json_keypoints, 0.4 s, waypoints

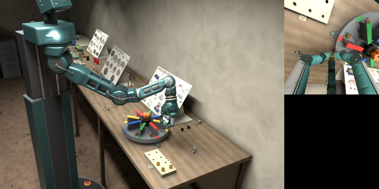R 480 381 150, -18 9 -98, -87 45 20, 11, tips 0 -13 152, 12 7 152, -12 7 152. Base. Camera 1187 -569 878, -63 65 -42, 71 70 3
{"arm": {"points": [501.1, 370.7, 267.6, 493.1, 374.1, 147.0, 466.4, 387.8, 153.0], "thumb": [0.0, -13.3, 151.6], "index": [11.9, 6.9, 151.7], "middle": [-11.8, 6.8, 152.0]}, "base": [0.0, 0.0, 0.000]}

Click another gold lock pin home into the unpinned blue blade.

{"arm": {"points": [404.7, 471.4, 284.3, 390.0, 477.3, 164.9, 371.1, 482.1, 169.2], "thumb": [0.0, -1.9, 146.0], "index": [-2.3, -1.7, 142.9], "middle": [4.1, -2.5, 142.7]}}
